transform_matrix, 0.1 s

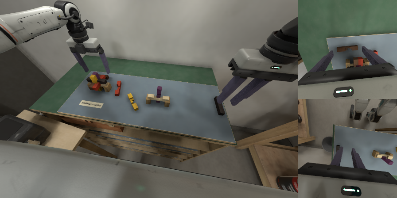R 388 -229 155, 0 0 -100, 3 100 0, 35. L 571 382 75, 0 0 -100, 5 -100 0, 120. Base. Head 9 53. Camera 143 12 436, 59 9 -80, 15 -99 0
right matrix: -1.000 0.026 0.002 0.388 0.026 1.000 0.000 -0.229 -0.002 0.000 -1.000 0.155; gripper: 0.035
left matrix: 0.999 0.052 0.002 0.571 0.052 -0.999 -0.001 0.382 0.002 0.001 -1.000 0.075; gripper: 0.120
base: 0.000 0.000 0.000
head: 0.155 0.928

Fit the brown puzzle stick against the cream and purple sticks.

right matrix: -1.000 0.027 0.001 0.388 0.027 1.000 -0.001 -0.229 -0.001 -0.001 -1.000 0.155
left matrix: 1.000 -0.001 0.002 0.571 -0.001 -1.000 -0.001 0.380 0.002 0.001 -1.000 0.075
